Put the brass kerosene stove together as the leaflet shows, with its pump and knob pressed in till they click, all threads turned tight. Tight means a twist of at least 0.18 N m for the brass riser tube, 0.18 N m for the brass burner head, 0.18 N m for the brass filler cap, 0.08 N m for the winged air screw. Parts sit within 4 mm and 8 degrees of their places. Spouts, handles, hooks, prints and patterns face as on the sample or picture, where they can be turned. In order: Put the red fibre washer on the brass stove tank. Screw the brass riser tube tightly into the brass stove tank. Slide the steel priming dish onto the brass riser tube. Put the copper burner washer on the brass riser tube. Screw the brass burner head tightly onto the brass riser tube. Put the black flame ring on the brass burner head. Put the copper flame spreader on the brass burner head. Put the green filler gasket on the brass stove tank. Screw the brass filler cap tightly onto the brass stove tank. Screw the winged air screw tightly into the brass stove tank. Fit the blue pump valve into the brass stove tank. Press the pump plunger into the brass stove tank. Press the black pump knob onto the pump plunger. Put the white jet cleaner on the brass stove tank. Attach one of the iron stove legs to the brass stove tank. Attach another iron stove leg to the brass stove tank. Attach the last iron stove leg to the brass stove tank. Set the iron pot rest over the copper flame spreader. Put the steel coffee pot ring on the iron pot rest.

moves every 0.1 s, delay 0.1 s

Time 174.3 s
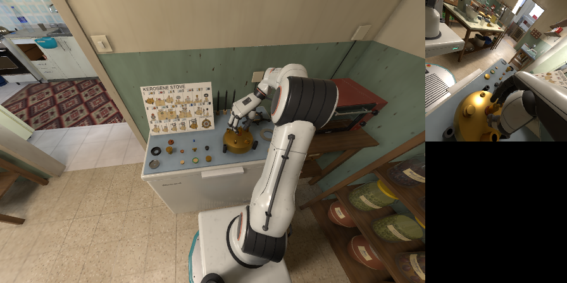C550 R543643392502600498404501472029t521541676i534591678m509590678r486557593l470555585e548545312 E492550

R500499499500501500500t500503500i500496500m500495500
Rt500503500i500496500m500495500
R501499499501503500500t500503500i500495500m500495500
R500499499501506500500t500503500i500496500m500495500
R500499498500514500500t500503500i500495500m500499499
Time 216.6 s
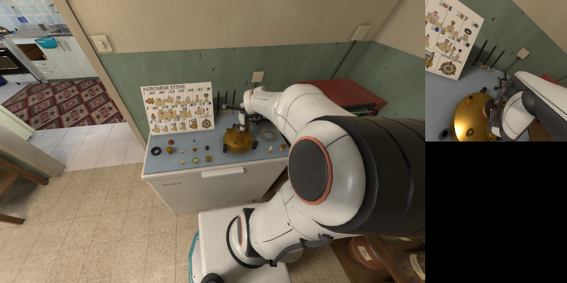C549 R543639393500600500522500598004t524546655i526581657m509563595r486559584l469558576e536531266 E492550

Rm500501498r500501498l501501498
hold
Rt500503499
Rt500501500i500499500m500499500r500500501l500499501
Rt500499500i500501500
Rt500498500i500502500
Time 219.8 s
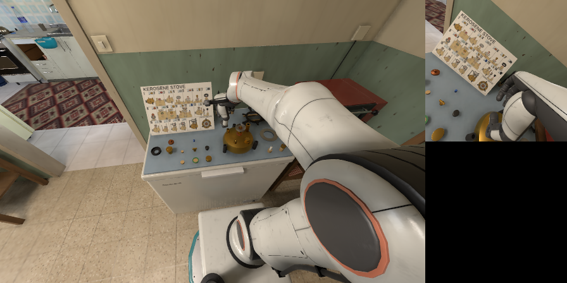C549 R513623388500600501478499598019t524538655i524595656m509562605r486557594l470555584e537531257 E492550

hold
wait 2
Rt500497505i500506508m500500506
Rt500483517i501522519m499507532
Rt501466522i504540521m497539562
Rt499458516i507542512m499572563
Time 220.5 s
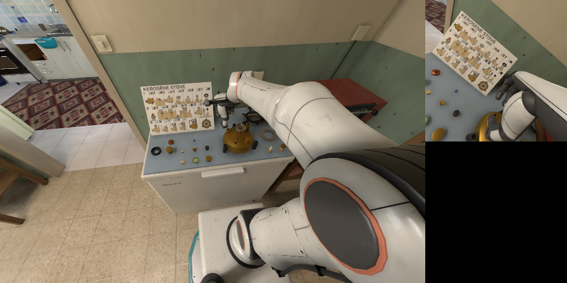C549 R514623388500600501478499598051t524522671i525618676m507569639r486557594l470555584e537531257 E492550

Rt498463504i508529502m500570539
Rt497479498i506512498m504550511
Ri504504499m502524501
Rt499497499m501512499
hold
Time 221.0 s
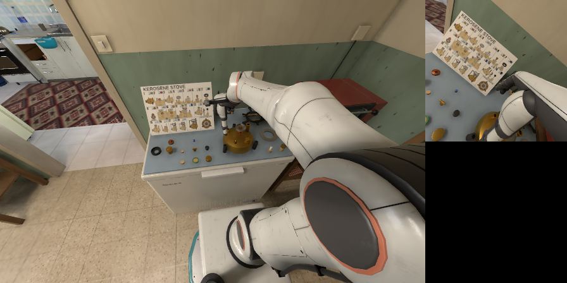C549 R514623388500600501478499598136t521485675i534647678m509648678r486557594l470555584e537531257 E492550

R500499499t500503501i500498501m500498500
R496495499500499500500t500509501i500491501m500491500
R491492498500498500500t500514501i500488500m500488500
R483497496500494500500t500513501i500490500m500488500
R475506495500490500500t500511500i500490499m500488500
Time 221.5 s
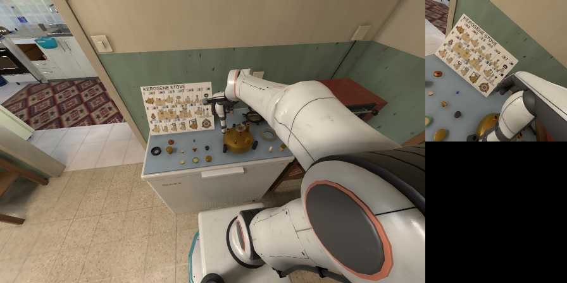C549 R509622387500600501474499597117t521498677i534635678m509637678r486557594l470555584e537531257 E492550

R468513494500488500500t500511500i500488500m500488500
R463515493500487501500t500510500i500489500m500488500
R461516492500485501500t500511500i500488500m500488500
R461517492500484501500t500510500i500488500m500488500
R461517492499485501500t500509500i500488500m500488500
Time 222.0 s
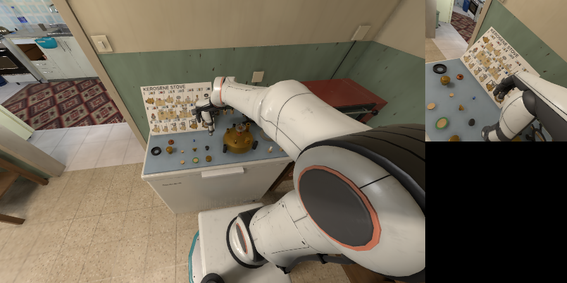C549 R490630384501600500450500587083t521514677i534617678m508618678r486557594l470555584e536531263 E492550

R461517492500485501500t500509500i500489500m500488500
R460517492500485502500t500509500i500495500m500495500
R460516492500485502500t500508500i500496500m500495500
R460516492500485502500t500501500i500498500r500500499l500500499
R460517492500485502500t500500499r500499500l500500501
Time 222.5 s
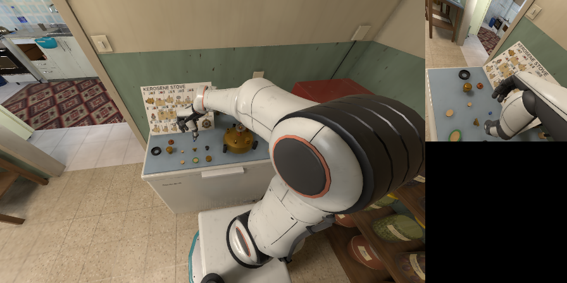C549 R468640380502600500428501569060t521525677i534607678m508607678r486557594l470555584e532531274 E492550

R460517492500484502500t500501500l500500501
R461516492500485501500t500506499i500498499m500498499r500500498l500500499
R464515492500486501500t500501500i500499500m501500500r499500500l501500500
R467514493500487502500t500501500i500501500l501500500
R473513495500490502500i500501501r500500501l500500501
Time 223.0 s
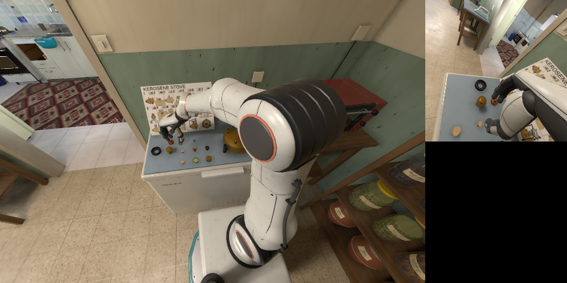C549 R448649376502600500412502547057t521527676i534605678m509605678r486557593l470555584e524534286 E492550

R479513496500492502500m500501500
R486513496500495502500
R492512498500497501500
R497509499500499501500
R500506500
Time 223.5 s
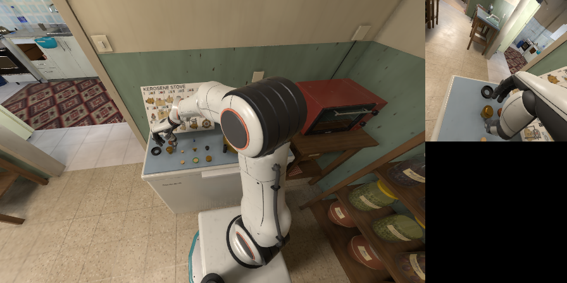C550 R440656375501600500408501539058t521527677i534606678m509606678r486557594l470555585e519537292 E492550

hold
R501500499
hold
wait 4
R502499499
hold
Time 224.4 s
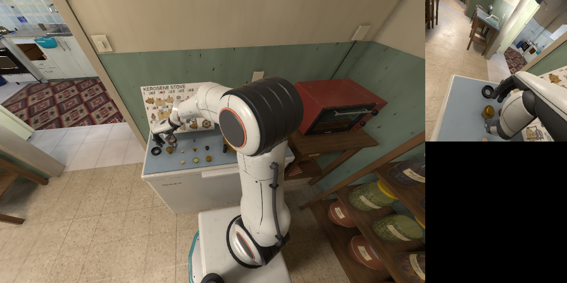C549 R440657375501600500408501539058t521527677i534606678m509606678r486557594l470555585e519537293 E492550

R502498500
hold
hold
R501505500t500503500i500496500m500497500
R501510500t500505500i500494500m500495500
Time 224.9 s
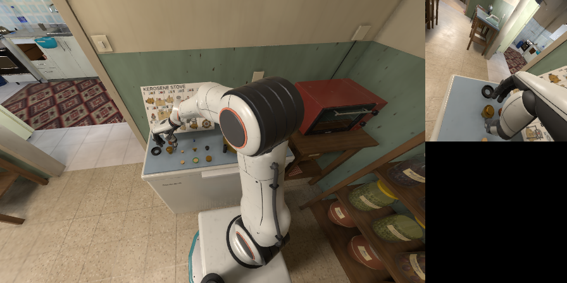C549 R441657375501600500408501539057t521528677i534605678m509606678r486557594l470555585e519537293 E492550

R502514500i500494499
R502514500501500500500t500504500i500494499m500495500
R501511499t500504500i500494500m500495500
R501507499i500496500m500495500
R501503499t500504500i500496500m500495500
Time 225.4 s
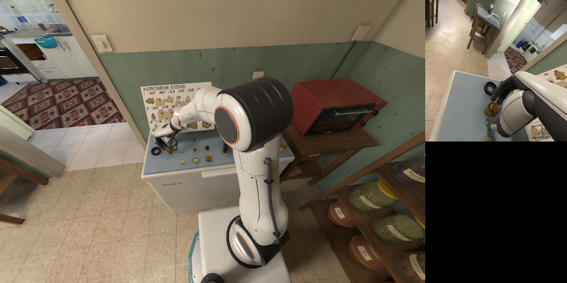C549 R441664375501600500408501539041t522534677i534595678m509598678r486557594l470555585e517538296 E492550

Rt500504500i500495500m500495500
Rt500504500m500495500
Rt500504500i500496500m500495500
Rt500499500i500501500m500495500
Rt500499500i500501500m500495500
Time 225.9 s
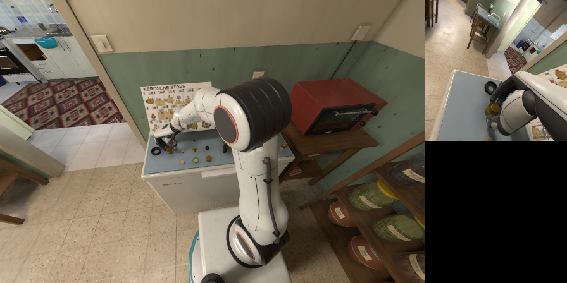C549 R441665375501600500408501539033t522537677i534592678m509591678r486557594l470555585e517538296 E492550

Rt500503500i500498500m500499500
Rt500509498i499495499m500499499r500501498l501500498
Rt500511498r500500496l501501496
Rt500508498r500500496
Rt501508499m500497499r500500496l501501496
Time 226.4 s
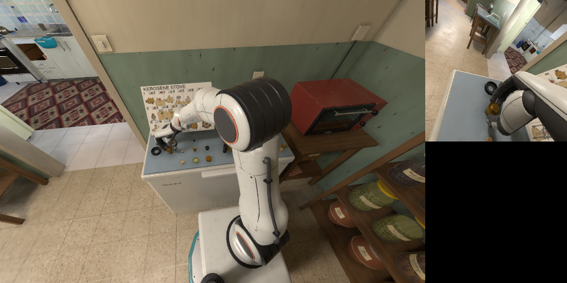C549 R441665375501600500408501539031t521539677i533591678m509591678r486557590l470556581e517538296 E492550

Rt501509498i500495498m499496498r500500496l501501496
Rr500500496
Rr500501496l500501497
Rt501509498m500496499r499501496l500501497
Rt501510498i499494499r499501496l500501497
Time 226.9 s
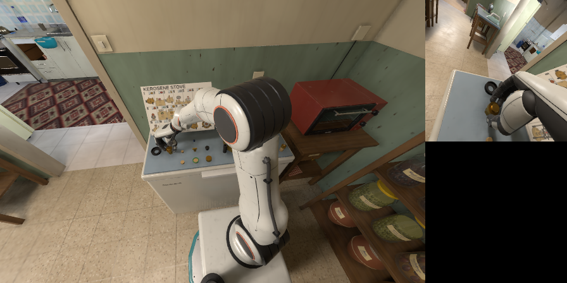C549 R441665375501600500408501539030t521539677i534591678m508590677r486558584l470558576e517538296 E492550

Rr499501496l500501497
Rl500501497
Rr500502498l500501498
R502497500t501511497
R505490500500499501500r500502499
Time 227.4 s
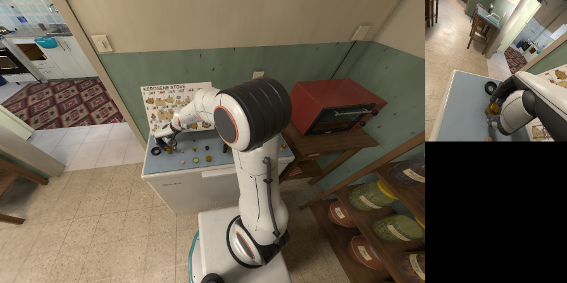C550 R441664375501600500408501539030t521539677i534591678m509590678r486559580l469560573e517538296 E492550

R511482501500498501500m500495498r499502499
R525479504500496500500i498493498
R538479507500494500500t502512498
R547479508500492500500
R550478509499491500500
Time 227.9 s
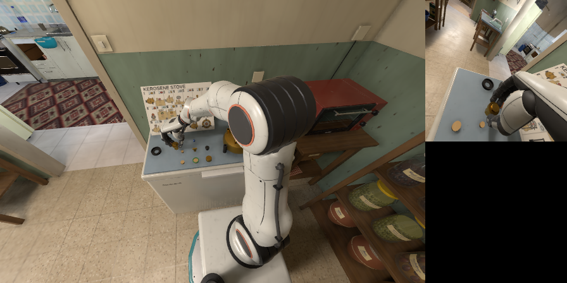C550 R455654378500600501405499530030t522539677i533591678m509590677r485561580l469560572e525535291 E492550

R552477509499491499500
R553478509499491499500
R552478509499491499500
R552478510499491499500
R552477510499491499500
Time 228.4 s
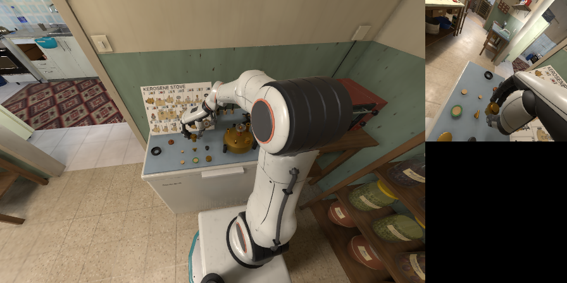C550 R483642383499600501401499514030t522539677i533591678m509590677r485561580l469560572e532534290 E492550

R552478509499491498500
R552478509499491498500
R552478509498491499500
R551478509498491499500
R552479510499491498500
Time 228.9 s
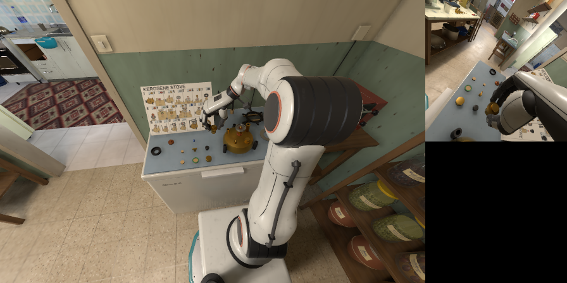C550 R510630387499600501400499497030t522539677i533591678m509590677r485561580l469560572e538536294 E492550

R551479509499491498500t500512497
R551480509499491499500
R548484509499492499500
R543489508498493498500
R534498506498495498500
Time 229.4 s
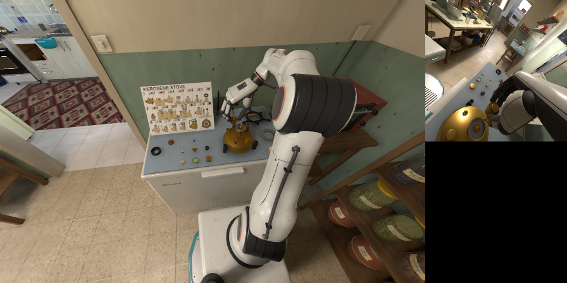C550 R536621392499600501402499482030t521539677i533591678m509590677r485561580l469560572e545540303 E492550

R523506504499497499500
R512510502
R504509500500499499500
R500505499
hold
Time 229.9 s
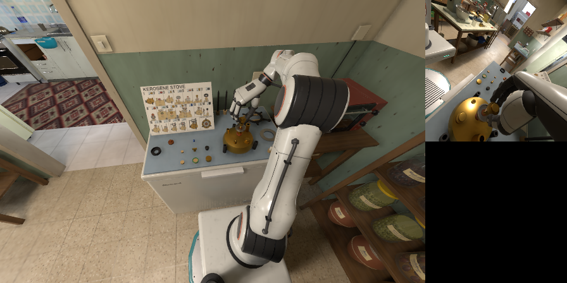C550 R543625393500600500402500478030t521539677i533591678m509590677r485561580l469560572e547542307 E492550

R500499499
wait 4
R500499498
R499499498
hold
hold
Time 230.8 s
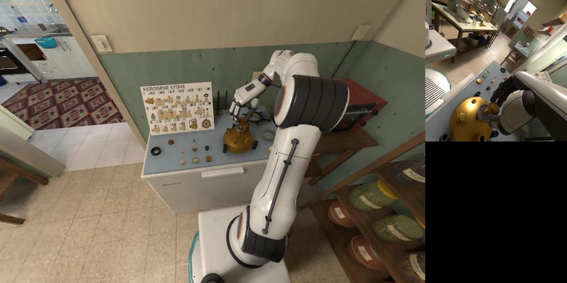C550 R542625393500600500402500478030t521539677i533591678m509590677r485561580l469560572e547542307 E492550

hold
R500500498
R500501496
R500502496
R500503498
R500504499
